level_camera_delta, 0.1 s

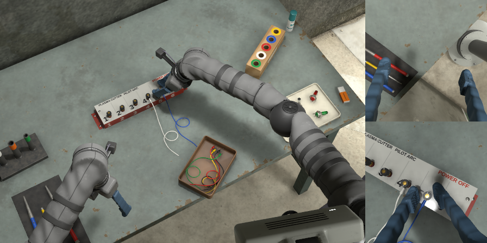R -82 1563 986, -47 86 20, 41 1 91, 25. L -220 1435 544, 2 100 3, 87 0 -50, 124. Camera 1624, 0 88 48, 100 0 0

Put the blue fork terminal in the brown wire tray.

R508500491495542493500 L500500500500500500501
